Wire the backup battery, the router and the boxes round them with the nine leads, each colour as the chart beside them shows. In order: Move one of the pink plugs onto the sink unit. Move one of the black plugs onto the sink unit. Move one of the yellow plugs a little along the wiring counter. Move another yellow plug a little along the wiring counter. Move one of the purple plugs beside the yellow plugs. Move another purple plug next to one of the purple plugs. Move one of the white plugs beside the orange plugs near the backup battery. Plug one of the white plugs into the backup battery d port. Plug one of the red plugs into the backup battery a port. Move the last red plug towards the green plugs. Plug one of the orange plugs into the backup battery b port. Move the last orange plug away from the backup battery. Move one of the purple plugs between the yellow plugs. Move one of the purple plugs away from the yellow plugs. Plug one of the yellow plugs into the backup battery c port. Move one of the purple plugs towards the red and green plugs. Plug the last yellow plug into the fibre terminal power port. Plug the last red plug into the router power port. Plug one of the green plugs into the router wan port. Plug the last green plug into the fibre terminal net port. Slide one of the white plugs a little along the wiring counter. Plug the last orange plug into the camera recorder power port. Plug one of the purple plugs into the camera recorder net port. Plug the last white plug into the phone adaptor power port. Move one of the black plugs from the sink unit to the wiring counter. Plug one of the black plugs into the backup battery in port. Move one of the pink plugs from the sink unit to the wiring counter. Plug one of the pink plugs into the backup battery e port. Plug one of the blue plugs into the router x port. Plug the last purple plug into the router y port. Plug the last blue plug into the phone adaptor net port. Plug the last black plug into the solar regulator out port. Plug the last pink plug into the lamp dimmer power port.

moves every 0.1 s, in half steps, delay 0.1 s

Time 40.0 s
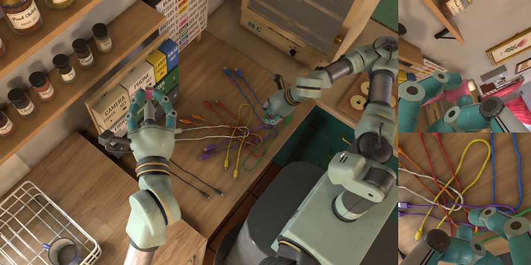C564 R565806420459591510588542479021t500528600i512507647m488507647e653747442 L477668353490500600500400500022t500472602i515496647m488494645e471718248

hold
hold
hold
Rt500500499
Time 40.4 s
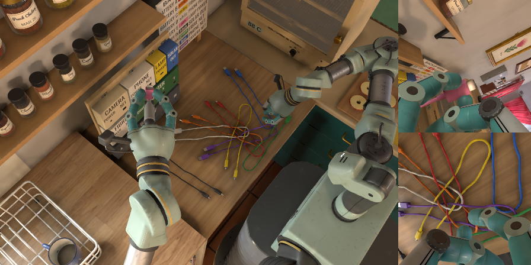C564 R565806420459591510588542479021t500528603i512507647m488507647e653747442 L477668353490500600500400500022t500472602i515496647m488494645e471718248

Rt500500498
hold
hold
hold
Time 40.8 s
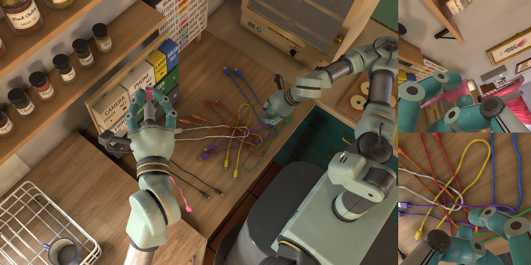C564 R565806420459591510588542479021t500528601i512507647m488507647e653747442 L477668353490500600500400500022t500472602i515496647m488494645e471718248

Rt500500501
Rt500500502
hold
hold
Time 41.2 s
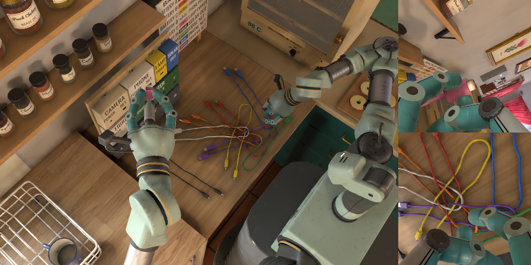C564 R565806420459591510588542479021t500528602i512507647m488507647e653747442 L477668353490500600500400500022t500472602i515496647m488494645e471718248

hold
Rt500500499
Rt500500498
hold
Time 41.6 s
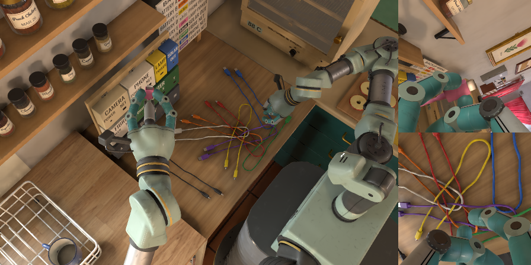C564 R565806420459591510588542479021t500528602i512507647m488507647e653747442 L477668353490500600500400500022t500472602i515496647m488494645e471718248

hold
hold
Rt500500501
Rt500500502
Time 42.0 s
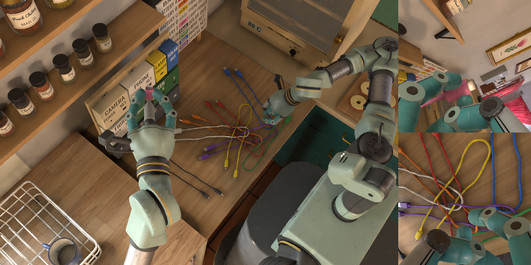C564 R565806420459591510588542479021t500528600i512507647m488507647e653747442 L477668353490500600500400500022t500472602i515496647m488494645e471718248

hold
hold
hold
Rt500500499
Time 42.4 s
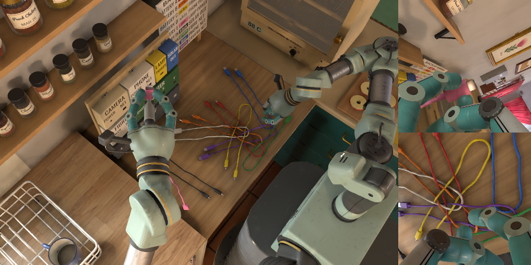C564 R565806420459591510588542479021t500528603i512507647m488507647e653747442 L477668353490500600500400500022t500472602i515496647m488494645e471718248

Rt500499498
hold
Rt500500499
hold
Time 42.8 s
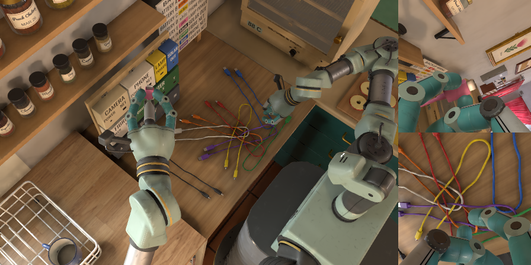C564 R565806420459591510588542479021t500528601i512507647m488507647e653747442 L477668353490500600500400500022t500472602i515496647m488494645e471718248

Rt500500501
Rt500500501
Rt500500502
hold
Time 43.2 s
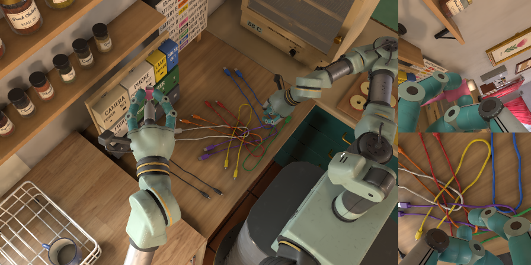C564 R565806420459591510588542479021t500528601i512507647m488507647e653747442 L477668353490500600500400500022t500472602i515496647m488494645e471718248

hold
Rt500500498
hold
hold
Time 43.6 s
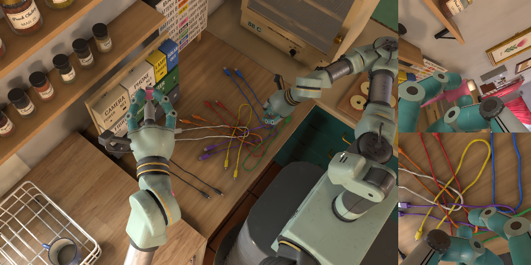C564 R565806420459591510588542479021t500528602i512507647m488507647e653747442 L477668353490500600500400500022t500472602i515496647m488494645e471718248

hold
hold
Rt500500501
hold
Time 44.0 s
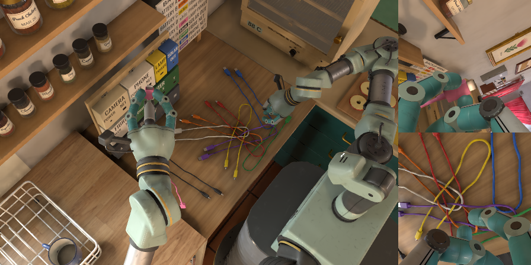C564 R565806420459591510588542479021t500528601i512507647m488507647e653747442 L477668353490500600500400500022t500472602i515496647m488494645e471718248

Rt500500502
hold
hold
Rt500500499
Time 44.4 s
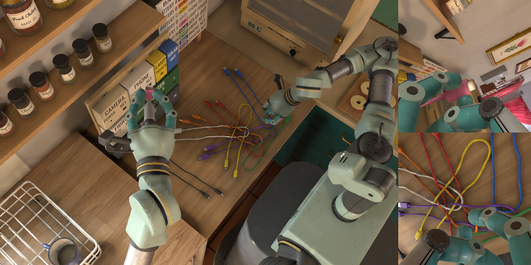C564 R565806420459591510588542479021t500528603i512507647m488507647e653747442 L477668353490500600500400500022t500472602i515496647m488494645e471718248

Rt500500498
hold
hold
hold
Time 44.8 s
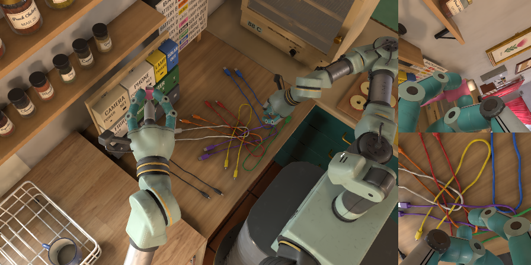C564 R565806420459591510588542479021t500528601i512507647m488507647e653747442 L477668353490500600500400500022t500472602i515496647m488494645e471718248

Rt500500501
hold
Rt500500502
Rt500500501
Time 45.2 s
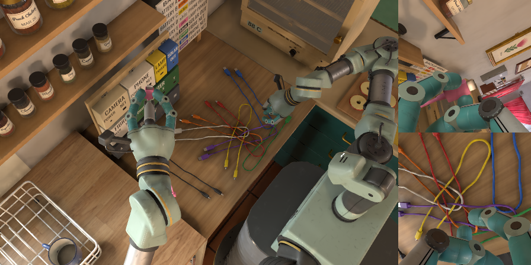C564 R565806420459591510588542479021t500528601i512507647m488507647e653747442 L477668353490500600500400500022t500472602i515496647m488494645e471718248

hold
Rt500500499
Rt500500498
hold
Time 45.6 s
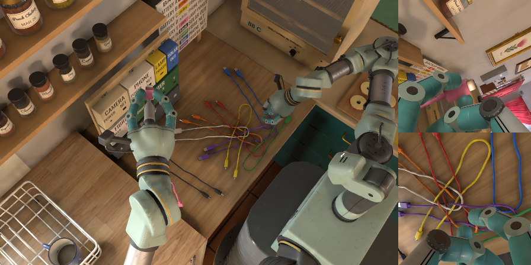C564 R565806420459591510588542479021t500528602i512507647m488507647e653747442 L477668353490500600500400500022t500472602i515496647m488494645e471718248

hold
hold
Rt500500501
Rt500500502
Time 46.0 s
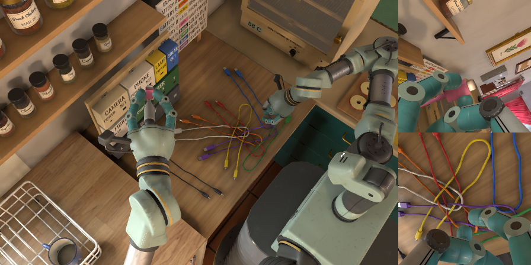C564 R565806420459591510588542479021t500528600i512507647m488507647e653747442 L477668353490500600500400500022t500472602i515496647m488494645e471718248

hold
hold
hold
Rt500500499
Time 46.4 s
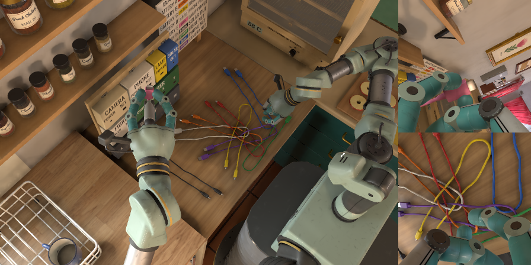C564 R565806420459591510588542479021t500528602i512507647m488507647e653747442 L477668353490500600500400500022t500472602i515496647m488494645e471718248

Rt500500498
hold
hold
hold
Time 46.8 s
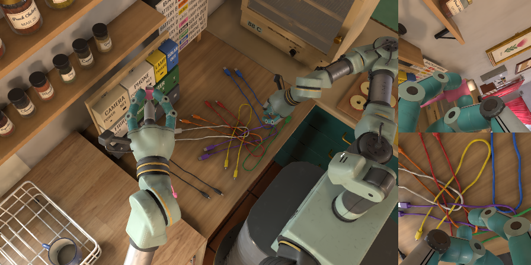C564 R565806420459591510588542479021t500528601i512507647m488507647e653747442 L477668353490500600500400500022t500472602i515496647m488494645e471718248

Rt500500501
Rt500500502
hold
hold
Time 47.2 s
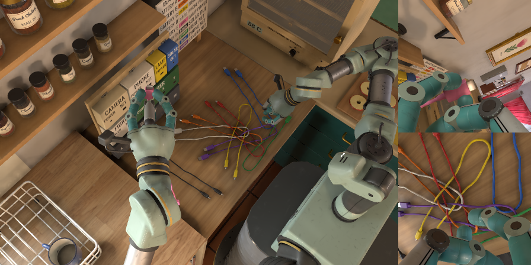C564 R565806420459591510588542479021t500528602i512507647m488507647e653747442 L477668353490500600500400500022t500472602i515496647m488494645e471718248

hold
Rt500500499
Rt500500498
hold
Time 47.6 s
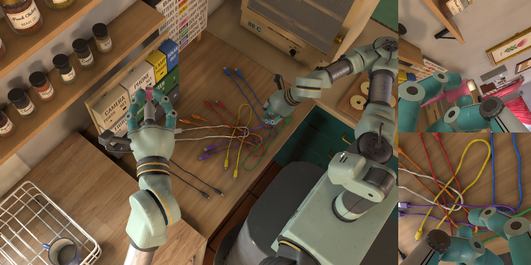C564 R565806420459591510588542479021t500528602i512507647m488507647e653747442 L477668353490500600500400500022t500472602i515496647m488494645e471718248

hold
hold
Rt500500501
Rt500500502
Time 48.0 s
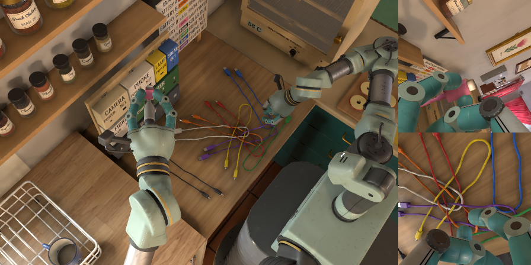C564 R565806420459591510588542479021t500528600i512507647m488507647e653747442 L477668353490500600500400500022t500472602i515496647m488494645e471718248

hold
hold
hold
Rt500500499
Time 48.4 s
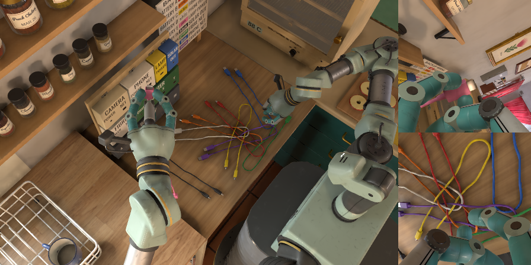C564 R565806420459591510588542479021t500528602i512507647m488507647e653747442 L477668353490500600500400500022t500472602i515496647m488494645e471718248

Rt500500498
hold
hold
hold
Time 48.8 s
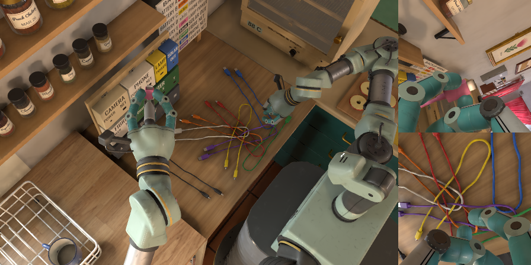C564 R565806420459591510588542479021t500528601i512507647m488507647e653747442 L477668353490500600500400500022t500472602i515496647m488494645e471718248

Rt500500501 L500498497498498501500
Rt500500502 L495498497498496501500
L491496495497492500500
L485496494494490500500
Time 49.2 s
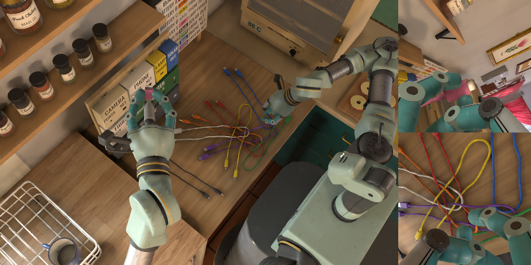C564 R565806420459591510588542479021t500528602i512507647m488507647e653747442 L477668353489501599500400501022t500472602i515496647m488494645e471718247

L478494492494486500500
Rt500500499 L474494493492484499500
Rt500500498 L468494493490480498500
L464494491487478497500
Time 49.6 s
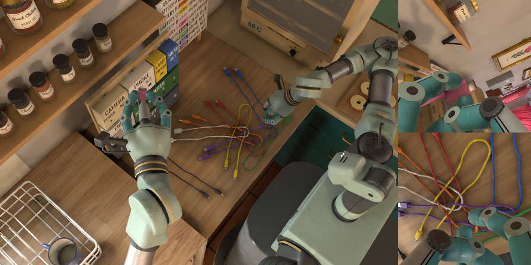C564 R565806420459591510588542479021t500528602i512507647m488507647e653747442 L473668352482504598500400504022t500472602i515496647m488494645e472715247

L457494489487474497500
L451494489486472496500
Rt500500501 L443494488485468494500
Rt500500502 L439492489482466494500
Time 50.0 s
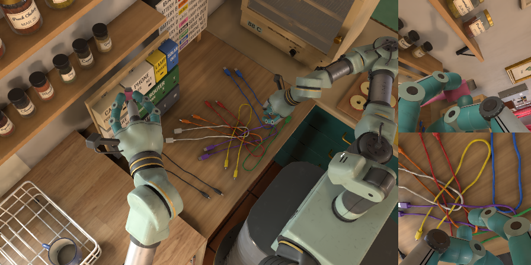C564 R565806420459591510588542479021t500528600i512507647m488507647e653747442 L465667351469512594496401511022t500472602i515496647m488494645e474710248

L433492488481462493500
L429492487479460491500
L426492486481458490500
Rt500500499 L423492486483458489500
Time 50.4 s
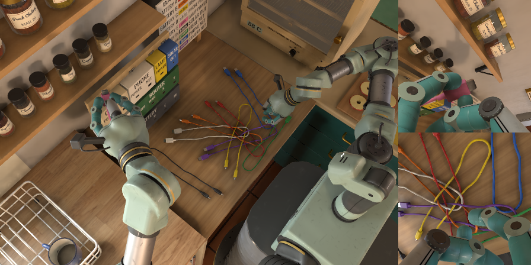C564 R565806420459591510588542479021t500528602i512507647m488507647e653747442 L454667349452523584489403520022t500472602i515496647m488494645e477702251

Rt500500498 L424492488483460489500
L427492488484460487500
L433492488485464489500
L440492488487466488500
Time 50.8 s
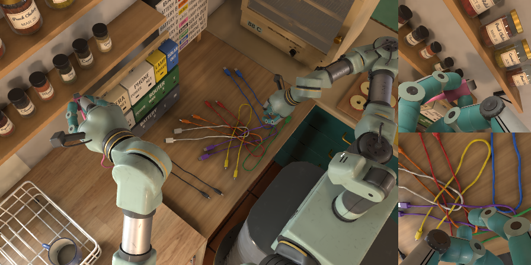C564 R565806420459591510588542479021t500528601i512507647m488507647e653747442 L441666347437535569477406526022t500472602i515496647m488494645e480695257

Rt500500501 L447494490488470489500
Rt500500502 L453494490491472489500
L458500491492476491500
L465508490494480492500
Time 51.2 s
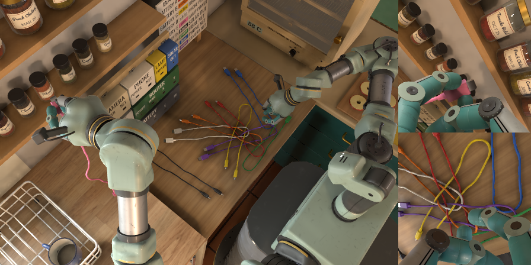C564 R565806420459591510588542479021t500528602i512507647m488507647e653747442 L431666345429543556467410527022t500472602i515496647m488494645e484689264

L477522485495484494500
Rt500500499 L489536478496484495500
Rt500500498 L506550466495486494500
L522562455495484491500
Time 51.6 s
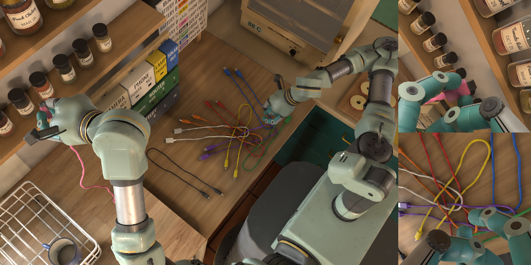C564 R565806420459591510588542479021t500528602i512507647m488507647e653747442 L428670343426547548461412526022t500472602i515496647m488494645e483690263

L539570444494482490500
L551578436493480485500
Rt500500501 L557580431490476479500
Rt500500502 L560582429489470475500
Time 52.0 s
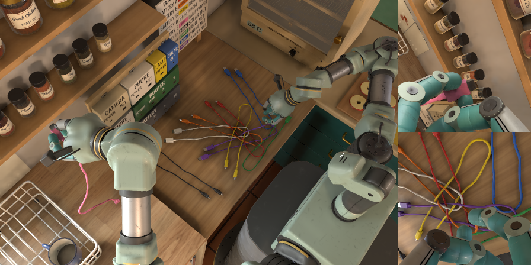C564 R565806420459591510588542479021t500528600i512507647m488507647e653747442 L433682335424553539453415525022t500472602i515496647m488494645e483692254

L556584427488466471500
L555584425488464471500
L551586424489462468500
Rt500500499 L549586422490462466500
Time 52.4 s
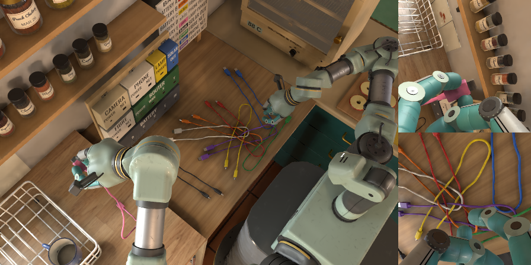C564 R565806420459591510588543479021t500528603i512507647m488507647e653747442 L442696323428566522437425519022t500472602i515496647m488494645e485692248

Rt500500498 L549586422493462467500
L551588424496462467500
L556588430497464469500
L559592440497466469500
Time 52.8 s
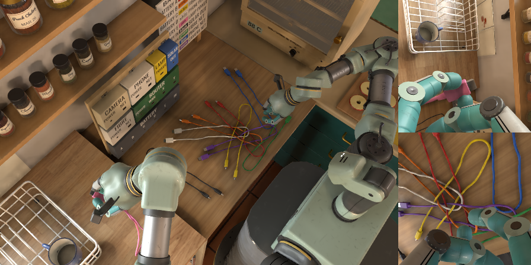C564 R565806420459591510588542479021t500528601i512507647m488507647e653747442 L450711310438578505422438507022t500472602i515496647m488494645e486693242

Rt500500501 L562592461498472470500
Rt500500502 L560596484499478474500
L550598513499484477500
L537600534502490480500
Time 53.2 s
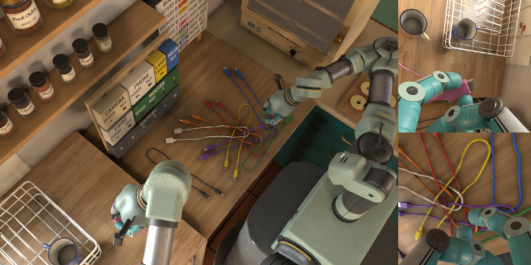C564 R565806420459591510588542479021t500528602i512507647m488507647e653747442 L460726304450587496413450494022t500472602i515496647m488494645e483698241

L514600557501496483500
Rt500500499 L494602570503500485500
Rt500500498 L469602578501502486500
L453604581501504486500
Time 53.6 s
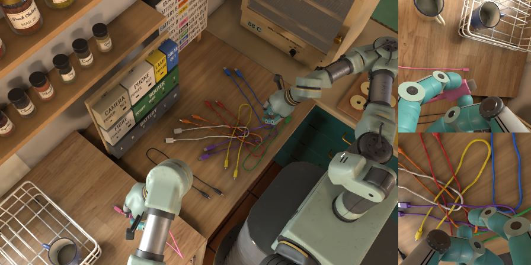C564 R565806420459591510588542479021t500528602i512507647m488507647e653747442 L462743313459591495409458492022t500472602i515496647m488494645e475707250

L440604581501508486500
L435604578503512487500
Rt500500501 L432602578503516487500
Rt500500502 L431602576503518487500
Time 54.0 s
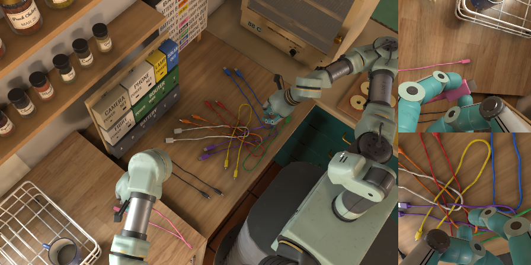C564 R565806420459591510588542479021t500528600i512507647m488507647e653747442 L453760327466594497406466495022t500472602i515496647m488494645e468717260

L429602578503518487500
L429602578501520489500
L427602577501518489500
Rt500500499 L427602575501518492500
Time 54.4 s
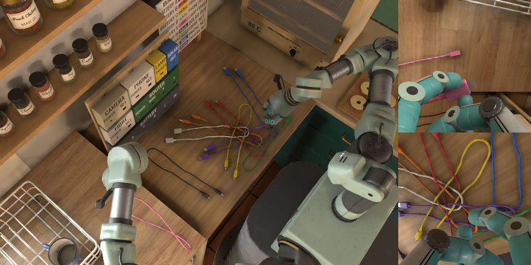C564 R565806420459591510588542479021t500528603i512507647m488507647e653747442 L442777339473596500404473505022t500472602i515496647m488494645e464727271

Rt500500498 L426598570501516492500
L428592563500514494500
L430584554502510496500
L434576545
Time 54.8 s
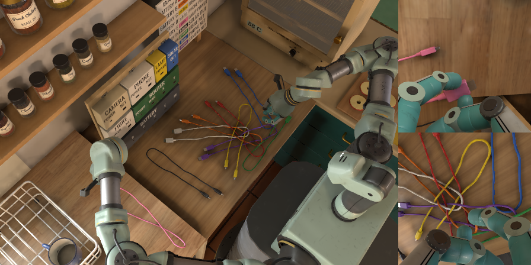C564 R565806420459591510588542479021t500528601i512507647m488507647e653747442 L430793351479598502403479513022t500472602i515496647m488494645e464737284

Rt500500501 L439564536
Rt500500502 L445556531501502502500
L449548527
L452546524
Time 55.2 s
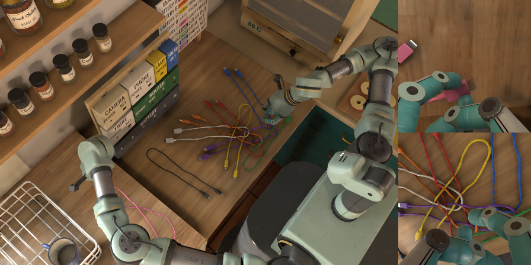C564 R565806420459591510588542479021t500528602i512507647m488507647e653747442 L420804357480598502403480514022t500472602i515496647m488494645e465744294

L456544522
Rt500500499 L460542518
Rt500500498 L465540514
L471536512
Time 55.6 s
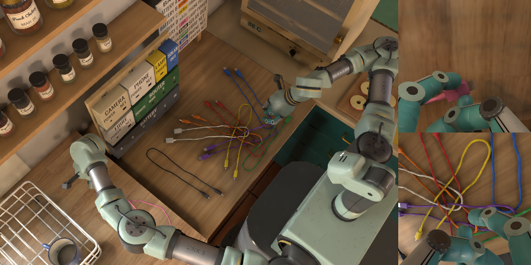C564 R565806420459591510588542479021t500528602i512507647m488507647e653747442 L413812361480598502403480514022t500472602i515496647m488494645e468749305

L478528508
L485522504
Rt500500501 L492514499
Rt500500502 L497510497
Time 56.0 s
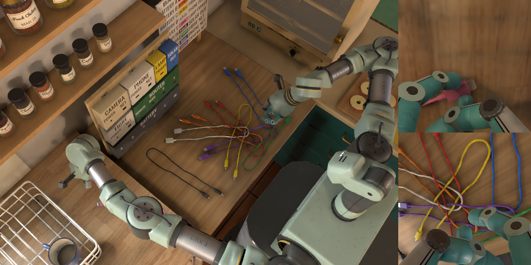C564 R565806420459591510588542479021t500528600i512507647m488507647e653747442 L409817363480598502403479514022t500472602i515496647m488494645e472753313

hold
hold
hold
Rt500500499
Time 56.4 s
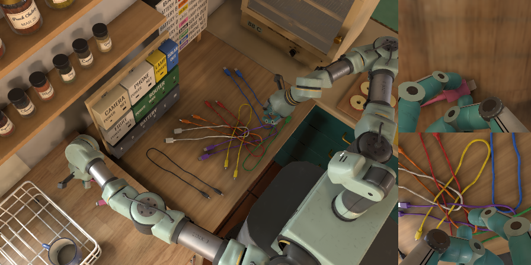C564 R565806420459590510588543479021t500528603i512507647m488507647e653747442 L408818363479598502403479514022t500472602i515496647m488494645e473753314

Rt500500498
hold
Lt500500501i508495500m493496499
Li507496499
Rt500500501 Li507496499m493496499
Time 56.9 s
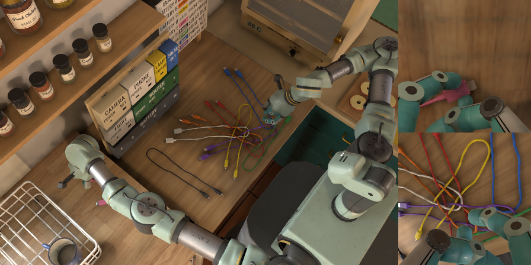C564 R565806420459591510588542479021t500528600i512507647m488507647e653747442 L408818363479598502403479515027t500472603i518495645m485492644e473754314

Rt500500502 Lt500500498i508495499m492496498
Li510494501m494497500
Li511494503m497498501
Li506496504
